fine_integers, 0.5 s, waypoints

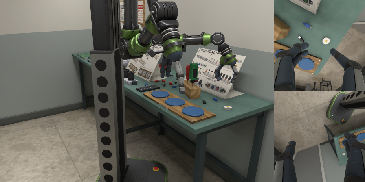R 280 -479 1128, 4 13 -99, -46 88 10, 126, tips 0 -75 146, 12 74 147, -12 74 147. L 553 105 970, -1 1 -100, 87 -50 -1, 57, tips 0 38 146, 12 -37 147, -12 -37 147. Base. Camera 319 -1281 1380, -19 92 -34, 98 20 -2
27970,-47888,112824,-7156,29796,1870,12610,0,-7493,14556,1151,7371,14671,-1152,7372,14671,55348,10455,97001,-27123,-15642,63,5740,0,3770,14568,1152,-3655,14668,-1151,-3705,14686,0,0,0

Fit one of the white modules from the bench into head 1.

27918,-47889,112834,-7155,29796,1863,12610,0,-7483,14560,1151,7360,14675,-1152,7360,14675,57908,6766,86605,-27009,-15953,4,5734,0,3793,14570,1152,-3685,14672,-1151,-3735,14689,-2,-4,-1
